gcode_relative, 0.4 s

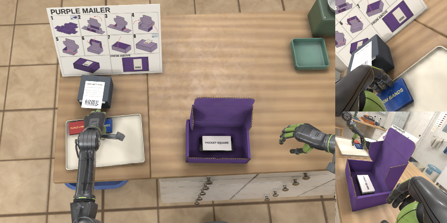R 422 -174 1074, -1 35 -94, 72 65 23, 32, tips 15 24 124, 21 70 125, 4 70 125, -13 71 122, -27 73 110. L 583 481 926, 4 0 -100, -100 1 -4, 64, tips 15 -8 125, 21 -85 125, 4 -89 126, -12 -86 122, -27 -88 109. Base. Camera 97 266 2286, 37 -3 -93, -7 -100 0

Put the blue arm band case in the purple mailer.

T1 G91 G1 X0.0 Y0.0 Z0.0 A0.0 B0.0 C0.0 S32.0
T2 G91 G1 X-3.6 Y-0.4 Z-3.8 A0.0 B0.0 C0.0 S61.4
T2 M100 (middle) 0.4 1.9 -1.1
